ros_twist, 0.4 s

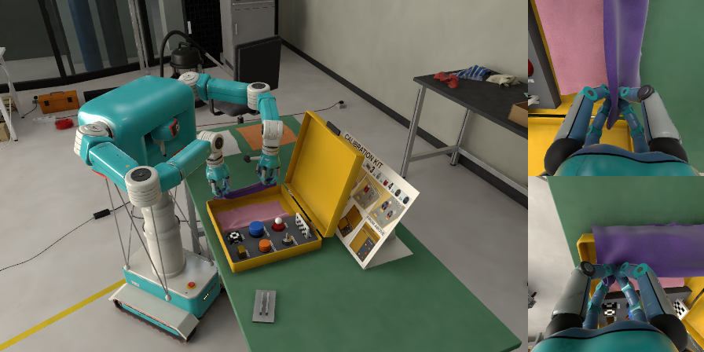R 415 -69 93, 10 6 -99, 99 6 10, 2, tips 0 -9 120, 4 0 118, 0 7 120, -11 0 121. L 531 63 94, -5 -12 -99, -100 -5 6, 4, tips 0 10 121, 7 0 120, 0 -8 121, -8 0 120. Base. Camera 1100 -1032 952, -39 73 -56, 89 46 -1

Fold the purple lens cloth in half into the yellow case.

right_twist: {linear: {x: 0.044, y: -0.041, z: -0.039}, angular: {x: -0.03, y: -0.05, z: 0.00}}
right_gripper: {position: 0.000}
right_thumb: {thumb_x: 0.000, thumb_y: 0.000, thumb_z: 0.000}
right_index: {index_x: 0.000, index_y: 0.000, index_z: 0.000}
right_middle: {middle_x: 0.000, middle_y: 0.000, middle_z: 0.000}
right_ring: {ring_x: 0.000, ring_y: 0.000, ring_z: 0.000}
left_twist: {linear: {x: 0.043, y: -0.040, z: -0.036}, angular: {x: -0.03, y: -0.04, z: 0.00}}
left_gripper: {position: 0.000}
left_thumb: {thumb_x: 0.000, thumb_y: 0.000, thumb_z: 0.000}
left_index: {index_x: 0.000, index_y: 0.000, index_z: 0.000}
left_middle: {middle_x: 0.000, middle_y: 0.000, middle_z: 0.000}
left_ring: {ring_x: 0.000, ring_y: 0.000, ring_z: 0.000}
cmd_vel: {linear: {x: 0.000, y: 0.000}, angular: {z: 0.000}}
